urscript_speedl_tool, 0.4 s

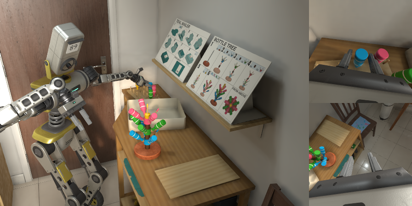R -297 673 1043, 55 79 -27, -45 0 -89, 43. L -20 961 2096, 84 50 21, 24 1 -97, 48. Base. Camera 1047, 1 47 88, 100 -1 0

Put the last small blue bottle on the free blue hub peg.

speedl(in_tool([0.000, 0.000, 0.000, 0.00, 0.00, 0.00]), a=5) # right
rq_move(154) # right
speedl(in_tool([0.001, 0.000, 0.000, 0.00, 0.00, 0.00]), a=5) # left
rq_move(192) # left
set_base([0.000, 0.000, 0.000])
